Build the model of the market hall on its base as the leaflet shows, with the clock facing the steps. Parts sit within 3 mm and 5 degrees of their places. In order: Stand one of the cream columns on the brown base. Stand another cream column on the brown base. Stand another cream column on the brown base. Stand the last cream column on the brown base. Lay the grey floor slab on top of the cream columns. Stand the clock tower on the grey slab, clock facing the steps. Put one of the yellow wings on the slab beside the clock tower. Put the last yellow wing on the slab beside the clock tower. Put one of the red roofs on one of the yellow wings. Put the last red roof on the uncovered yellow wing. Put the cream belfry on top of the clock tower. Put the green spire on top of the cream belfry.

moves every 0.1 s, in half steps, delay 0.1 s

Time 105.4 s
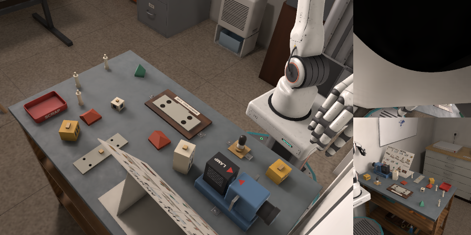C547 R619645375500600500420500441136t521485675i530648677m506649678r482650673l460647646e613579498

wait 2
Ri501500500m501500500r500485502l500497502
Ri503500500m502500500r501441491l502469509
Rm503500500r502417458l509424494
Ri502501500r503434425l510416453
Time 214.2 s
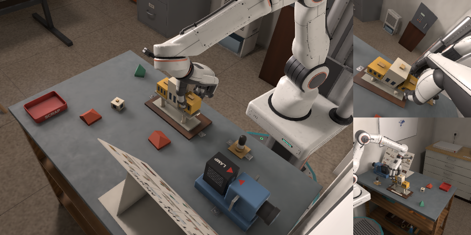C547 R522679439500600500572500570046t521532676i534600678m509600678r485561579l469560572e591578447

R502498502
hold
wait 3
R499500506498502502500
R497500508
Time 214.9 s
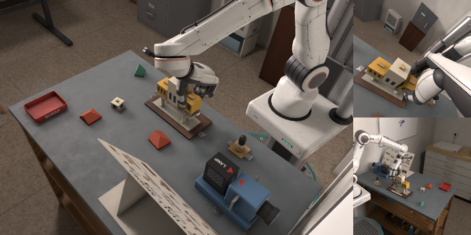C547 R522679439500600500572500570046t521532676i534600678m509600678r485561579l469560572e592577447

R497498508498504500500
R497500506
R499506504
R502508502
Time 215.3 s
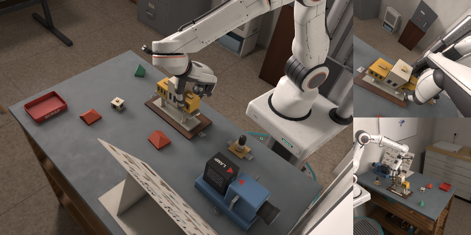C547 R521679441500600498573501568046t521532676i534600678m509600678r485561579l469560572e591578448

R502508500
R502506500
R502506500
R502508500
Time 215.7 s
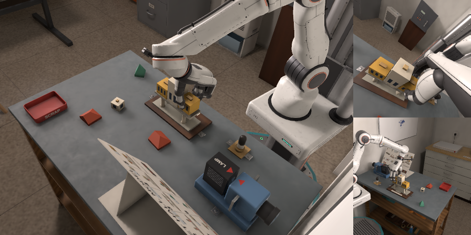C547 R521681441500600499573501568046t521532676i534600678m509600678r485561579l469560572e591578448

R500508500
R500506502t502518496
R502502502
R502498500
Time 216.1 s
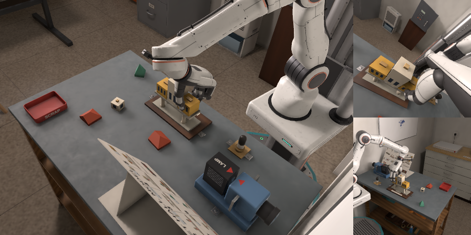C547 R521683441500600499573501568046t521532676i534600678m509600678r485561579l469560572e590578447

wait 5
Rt501509499i500495499m499495499
R502500502t501500500i500499500m500499500
Rt500499500i500501500m500501500
Rt500499500i500502500m500502500
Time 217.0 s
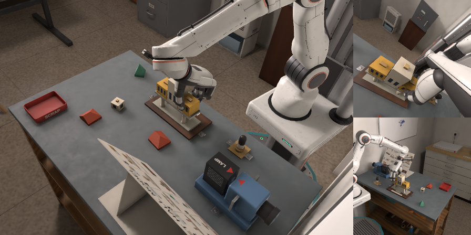C547 R521683441500600498573501568049t522530677i534600678m509600678r485561579l469560572e590578447

Rt500499500i500503500m500503500
Rt500498500i500503500m500503500
Rt500493500i500507500m500507500r500497504l501497503
Rt500494500r500498504l500498503
Rt500497500r500498509l500499506
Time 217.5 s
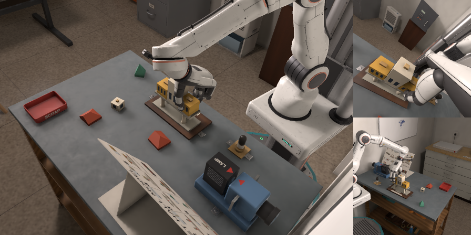C547 R521683441500600498573501568057t522527677i534605678m509606678r485560581l469559573e590578447

Rr500500506l501499504
Rr500499504l502496505
Rr500500503l501498505
Rr500500503l501499504
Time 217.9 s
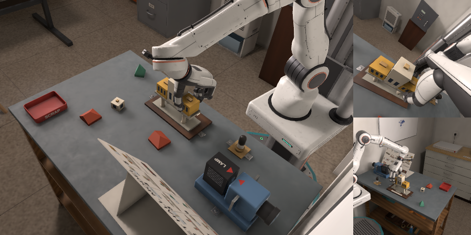C547 R521683441500600498573501568064t522524677i534609678m509609678r486558589l469556580e590578447

Rr500500503
R500490500l501500502
R500472500r500499502
R502458500
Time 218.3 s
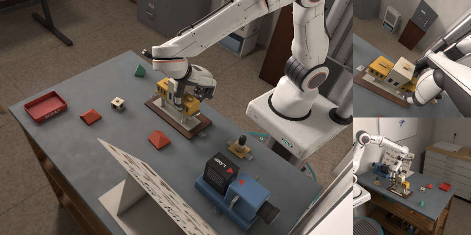C547 R521682441500600498573501568064t522524677i534609678m509609678r486558592l470555584e590578447

R502452500
R502462500
R502482502
hold
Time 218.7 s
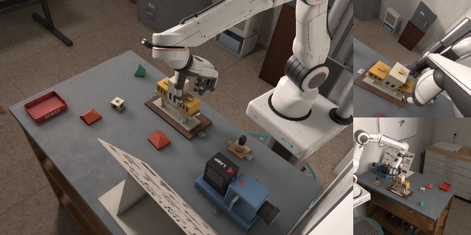C547 R521673440499600498573502568064t522524677i534609678m509609678r486557594l470555585e593577449

hold
R500498500
hold
hold
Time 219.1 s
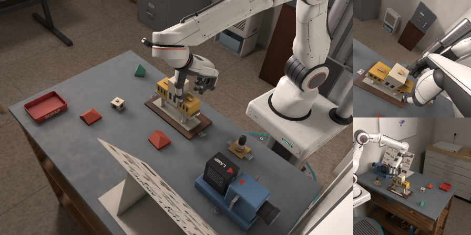C547 R521673441500600498573501568064t522524677i534609678m509609678r486557594l470555585e593577449

R502500500t499499500i499502500m500499499
Rt499491501i497512502m499486493
Rt500478502i494523502m498467472
Rt501472500i491531498m499460447
Rt500473498i492520498m501471447
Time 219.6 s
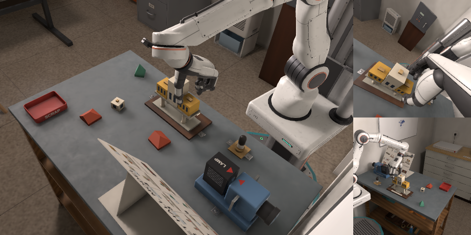C547 R521673441500600498573501568073t521512678i531623680m508590666r486557594l470555585e593577448

Rt500482497i494513497m502489463
Ri498506498
Ri499503499m500500492
Rm500500497
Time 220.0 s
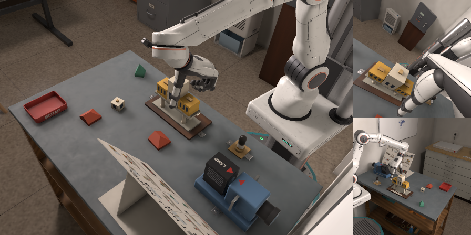C547 R521673441500600498573501568098t521485675i522647677m509562609r486557594l470555585e593577448

R504496491502500502500t500506502i500495501
R508492469503500505500t500512501i500488501
R512488445505502505500t500515501
R512484423507504505500t500511500i500490500
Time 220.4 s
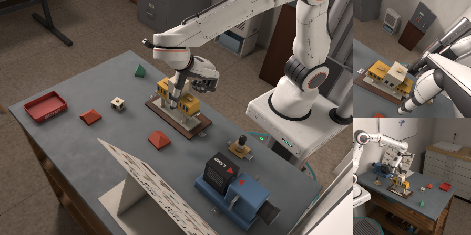C547 R522672438498600500573502568088t522491677i522639678m509562606r486557594l470555585e594577448

R495484418509502508500t499511500i499488500
R465486423511502508500t499512500i499487500
R435492441509504508500t500512500i500488500
R415498462507504507500t500510500i500488498
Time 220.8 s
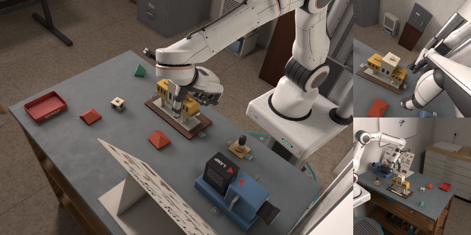C547 R519669421493599507575500567064t521507677i521624678m509562606r486557594l470555585e589580440

R409512484507502507500t500509499i500488491
R414534494506502509500t500509495i500492491
R430560504506502509500t500509488i500496491
R453580510506500509500t501504497i500499500l500501499
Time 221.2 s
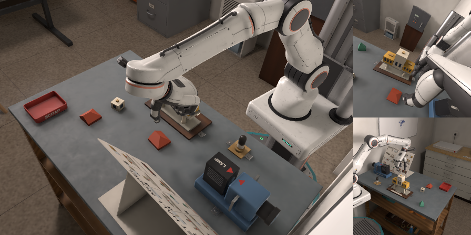C547 R501672416489598514577499564042t521521675i521608670m509562606r486557594l470555585e574592431

R475588512506500509500t500502505i501495500m500500497r500500497l500501497
R493590515505500507500t501499500i501499497m499500500r500500501l500501500
R501578514503500507500t500504494i500500499m500500501r500500501l500500501
R504560513501500504500t500507495i500497500m500500498r500500498l501500499
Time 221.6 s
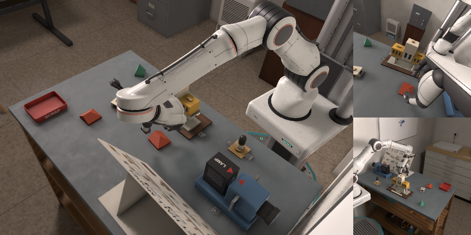C547 R494690418485597520577499563036t522525673i522603667m509562604r486557592l470556583e567599427

R505536507502500502500t500512496i501490498m501500495r500500496l501500496
R503514505500500502500t501511497i502489497r500500496
Ri501493498m500500495r500500496l501501496
Rt500502498i500498498m500500496r500500496l501501496
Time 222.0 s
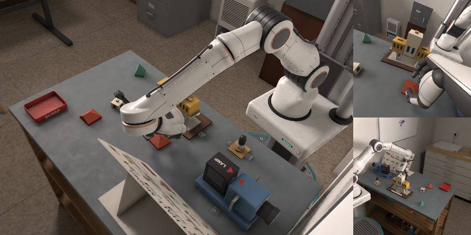C547 R494700419483596522578500563020t522538666i523596664m509562601r486557590l470556581e566601427

Rt499488500i498511501m500500506r500500505l500499505
Rt499487498i498513501
Rt498491499i499509501r500501505
R500500502t498497499
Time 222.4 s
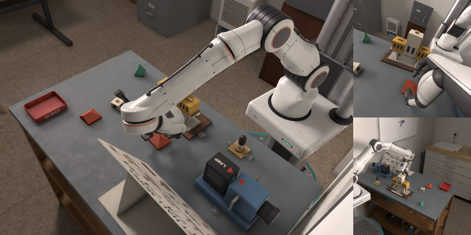C547 R494700419482596521578500563030t522530664i522603665m509562604r486557592l470555583e567601427

hold
hold
Rt502500500
hold
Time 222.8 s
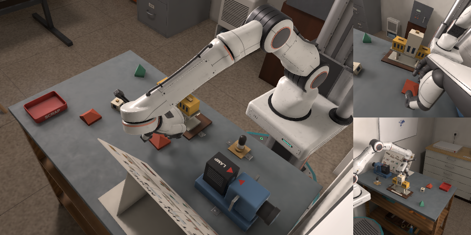C547 R494700419482596521578500563035t521528663i522605665m509562605r486557594l470555585e566601427

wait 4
R502512500
R502526500
R504536501
R504536501
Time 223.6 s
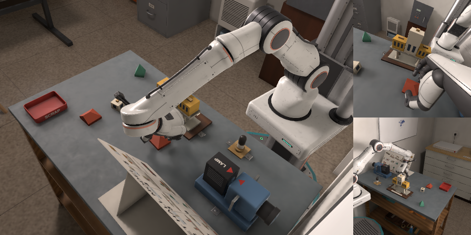C547 R494703419482596522578500563034t522528664i522605665m509562605r486557594l470555585e566602426

R504532501
R502524502
hold
R502502502
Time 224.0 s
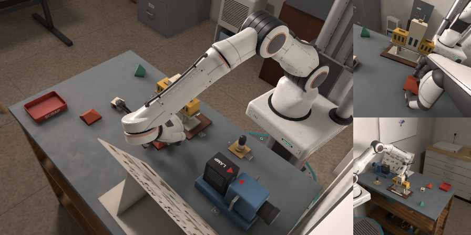C547 R494710419482596522578500563034t522528663i522605665m509562605r486557594l470555585e564604425

R502502502500500498500t499499500
hold
hold
R502502502t500502495i501498495
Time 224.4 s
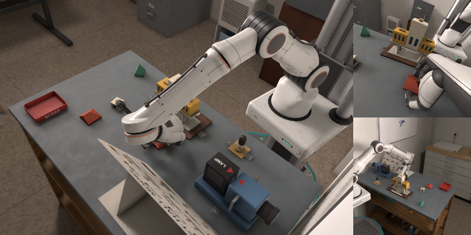C547 R494710419482596521578500563035t522528663i522606665m509562605r486557594l470555585e564604425

Rt501505492i501495492
Rt500503496i500498498
Rt500502503i500498503m500500499r500500499l500500499
Ri500498503m500500496r500500497l500501497
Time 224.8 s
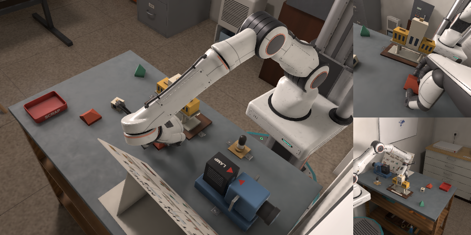C547 R494710419483596522578500563030t523531656i523603659m509562605r486557594l470555585e564605425

Rt500503501i501496499m500500495r500500496l501500496
R502500502t500503498m500500496r500500496l501501496
R502498502m500500497r500501497
R500496502
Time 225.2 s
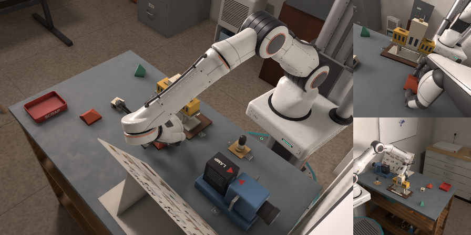C547 R494710419483596522578500563029t523531659i523602661m509562600r486557589l470556581e564604425

R500496500l500500499
Rm500500499r499500499
R502496500t500503499i500497499m500500498r499500498l500500499
R502490502t500504499m500500498r500501498l500501498
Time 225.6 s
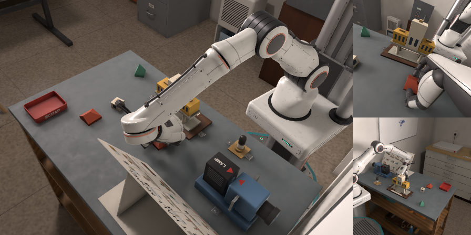C547 R494710419483596522578500563029t522531659i523601660m509562598r486558588l470557579e564604425

R502470502500496500500t501505498i501496498m500500497r500501497
R504448501500492500500t501506498i501495498r500501497l501501498
R512426488500492500500i501494498m500501497l501500498
R522414478500496500500t501507498i501493497m500501497r500501498l500500498
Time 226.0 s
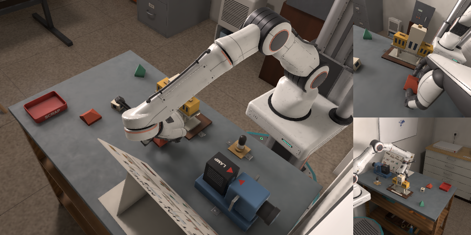C547 R495703419482596521576500566029t523532658i523601660m509562595r486559584l469558577e566601426

R533406476500498500500t501508498m500501497r500501497l500501498
R539408487i501492497l500501498
R546416515502498500500t500509497m500500498r499501498
R553430546
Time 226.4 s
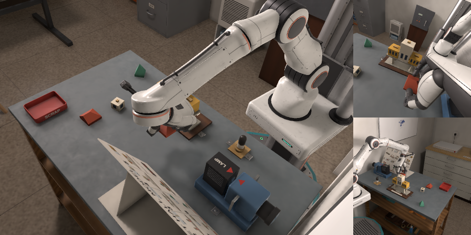C547 R501684415481596520574500568029t523532658i523601660m509563591r486560581l469559574e575593428

R555446569
R554460583m500501499r500501498l500501499
R551478587500500498500
R550494582
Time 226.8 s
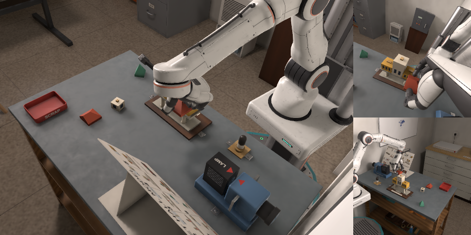C547 R512672428480596519573501569029t523532658i523601660m509564590r485560580l469559573e589581439

R540514560
R528528538
R513522517
hold
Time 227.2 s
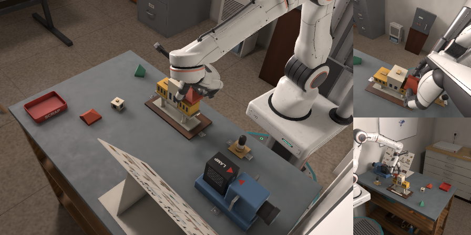C547 R521674441480596519572501569030t523532658i523601660m509564589r486561579l468560572e598576446

hold
hold
hold
hold
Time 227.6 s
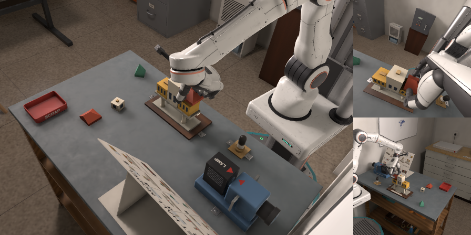C547 R521675441481596520573500569030t523532658i523601660m509564589r486561579l468560572e597576446

R500498502
R497500504502502500500
R495502505
R493502505502500498500
R495502503502500498500
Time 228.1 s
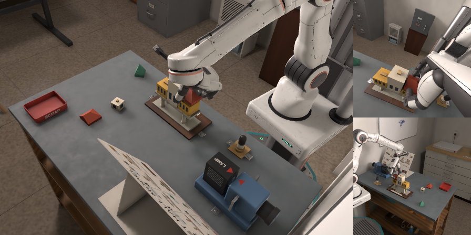C547 R520675442481596521573499568030t523532658i523601660m509564589r486561579l468560572e596576445

R500506502
R502506502
R502506502
R502508500
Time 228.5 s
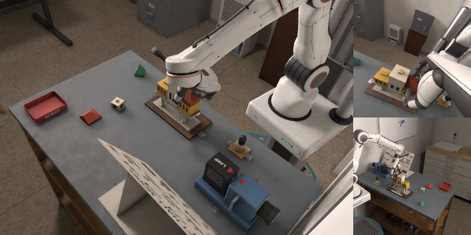C547 R519677442482596522573498568030t523532658i523601660m509564589r486561579l468560572e595577445

R502508500
R502508500
R502508502
hold
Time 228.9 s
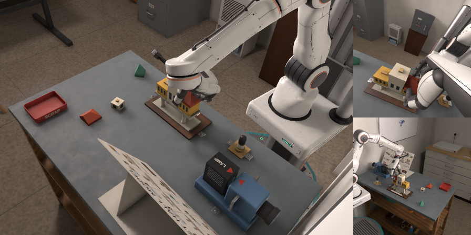C547 R520679442482596522573498568030t523532658i523602660m509564589r486561579l468560572e594577444

R502498500
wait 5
Rt501507499i501493498
R500500502t500503499i500497499
Rt500500501i500500501
Rt499499501i500501503
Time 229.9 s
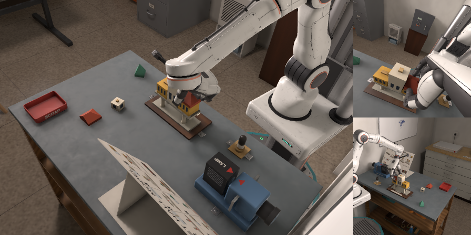C547 R519679442482596522573498568030t523532658i523602660m509564589r486561579l468560572e594577444

Rt499497505i499502505
Rt501497504i499502504
Rt502498503
Ri500500501
Rt500501500
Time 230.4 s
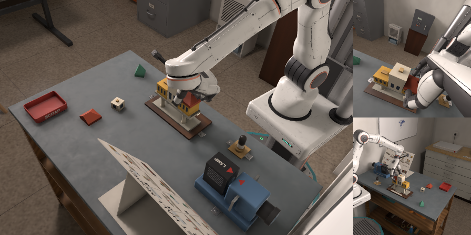C547 R519679442482596522573498568035t524528663i522605665m509564589r486561579l468560572e594577444

Rt496501500
Ri500499500
hold
R502496500
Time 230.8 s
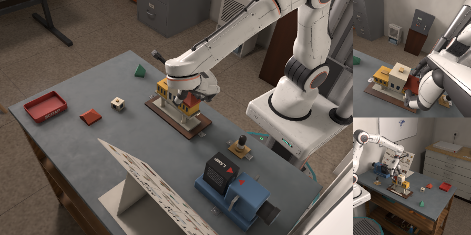C547 R519679442482596522573498568035t521528663i522605665m509564589r486561579l468560572e594577444

R502478500
R500454502t500501500i501498500
R491428502500496500500t501500501i500499499m500499504r500499502l500499502
R477414504500488500500t501499500i500501499m500498509r501495505l501497506
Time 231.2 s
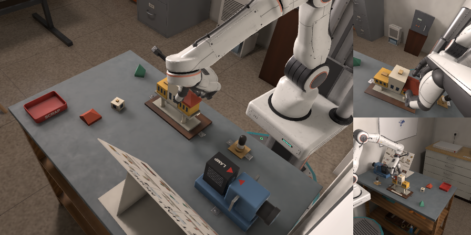C547 R519674442482596522573498568034t521529663i522604665m509564589r486561579l468560572e595576445

R438430507500472500500m500498511r500497508l501498504
R399458510500456500500m500500508l501498507
R378486512500446500500m500500506r500500504l500500504
R376498512500444502500t500499500r500500503l500500504
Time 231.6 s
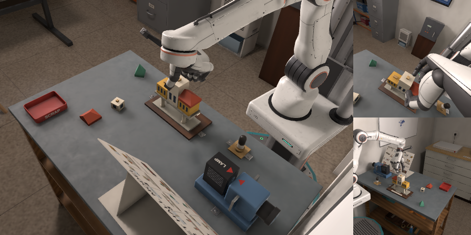C547 R506660443479596517558499581034t521528663i522605665m509562601r486557587l469557578e595576446

R374504510499442504500m500500503r500500503l501500502
R375508508499442504500r500500503l501500502
R373510505499442504500r500500503l501499502
R373512503499442506500r500500503
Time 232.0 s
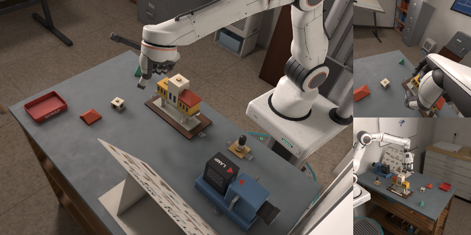C547 R479661445475597506519499598035t521527663i522605665m509562605r486557591l469557583e587580445

R372514499497440506500
R376516498497440506500
R380528498499440506500
R389546498499442506500
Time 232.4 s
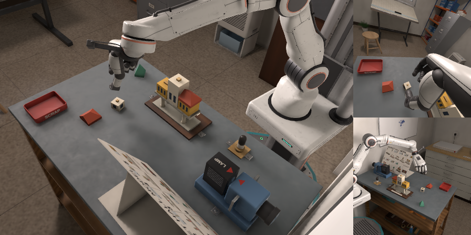C547 R451664444475597494476500597035t521527663i522605665m509562605r486557594l470556584e577585446

R407572497497446506500
R429594497497452506500
R458604498497464506500
R478602500497474506500
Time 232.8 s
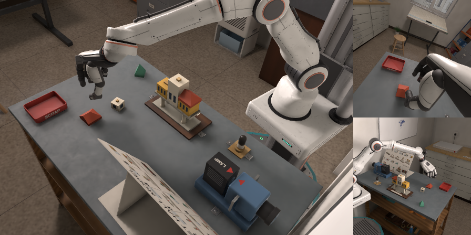C547 R431679443480597484440501580035t521527663i522605665m509562605r486557594l470556584e566593448

R492582501499484504500
R498558502499490504500
R500532500
hold
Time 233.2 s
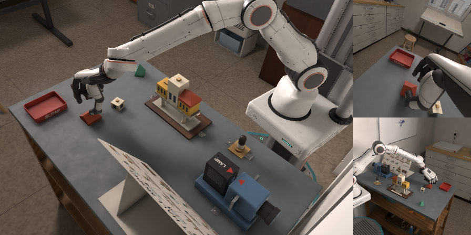C547 R427698443482596481429500570035t521527663i522605665m509562605r486557594l470556584e561598450

hold
hold
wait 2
R504498499
hold
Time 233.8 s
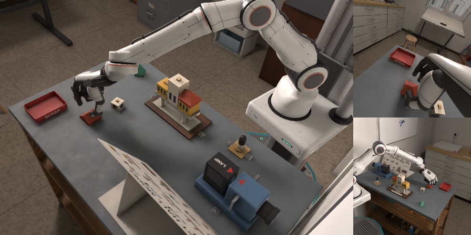C547 R427699443481596480429500570035t521527663i522605665m509562605r486557594l470556584e561598450

hold
hold
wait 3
R503510496
R505526495502498502500
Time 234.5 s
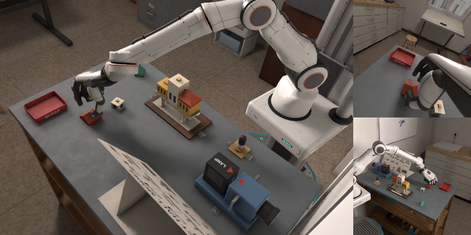C547 R427699443481596480429500570035t521527663i522605665m509562605r486557594l470556584e561598450

R505538497
R504538501
R502530500
R502524500
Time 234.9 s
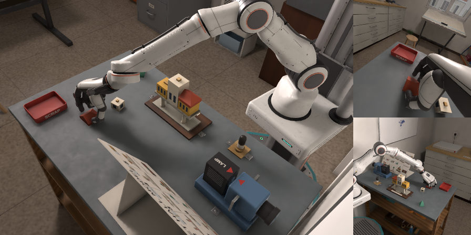C547 R428708442480596481428499569035t521527663i522605665m509562605r486557594l470556584e559600449

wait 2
R502502500
hold
Rt501502496i501498495
Rt501505492i501496492
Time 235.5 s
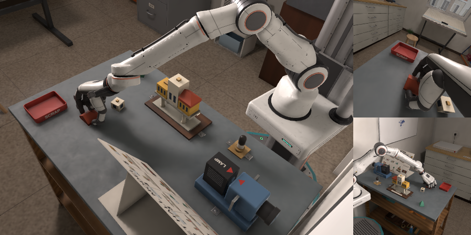C547 R428710442480596481428499569035t522528663i522605665m509562605r486557594l470556584e558601449

Rt500504496i499500500
R502496500500500500500t499503503i499497503m500500498r500500499l500500499
Ri500496503m500500496r500501496l501500497
Rt500502501i501494498m500499495r500500496l501500496
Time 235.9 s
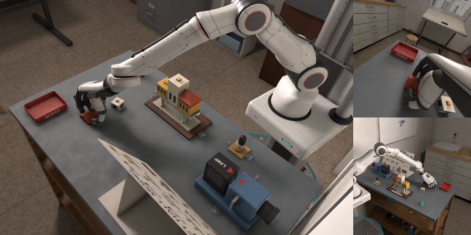C547 R428710442480596481428499569031t522531658i522605662m509562605r486557594l470556584e558601449

R502500500m500500496r500500496l500501497
R502498500i501496498m500500497r500501497l500501498
R502496500t500503499
hold
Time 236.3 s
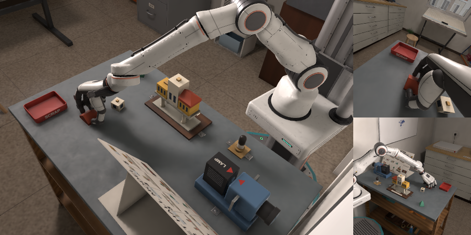C547 R428710442480596481428499569030t522531660i523602661m509562599r486557588l470557580e558601449

R502496500m500500499
R502494500t500502499l500500499
R502492500i500498499r500500499
R504474499500494500500
